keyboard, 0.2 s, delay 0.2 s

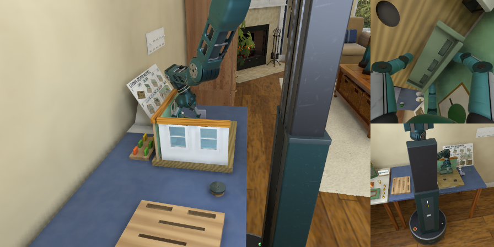R -35 544 1119, -16 99 4, -96 -16 21, 94, tips 0 -54 153, 48 28 153, -48 28 153. Base. Camera 631, -2 44 90, 100 5 0

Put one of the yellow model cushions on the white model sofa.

> d1 r4 s1 x2 thumb 0 2 0
